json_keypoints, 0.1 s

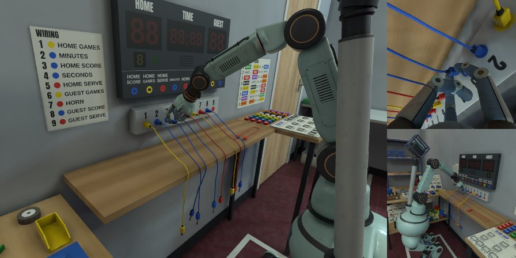R 572 83 988, 59 -5 -80, 80 -5 60, 22, tips 0 28 102, 14 6 147, -12 2 145. Base. Camera -92 719 1262, 62 -72 -32, -74 -67 5
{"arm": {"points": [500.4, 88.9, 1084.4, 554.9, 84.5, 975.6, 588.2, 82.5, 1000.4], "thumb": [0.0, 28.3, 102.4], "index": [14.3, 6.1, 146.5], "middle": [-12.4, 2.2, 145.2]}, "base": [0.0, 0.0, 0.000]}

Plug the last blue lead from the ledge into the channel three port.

{"arm": {"points": [506.7, 88.5, 1084.9, 567.3, 83.7, 980.6, 588.6, 82.4, 996.4], "thumb": [0.0, 28.2, 101.6], "index": [4.2, 3.1, 141.8], "middle": [-3.5, 2.8, 142.0]}, "base": [0.1, 0.0, 0.000]}
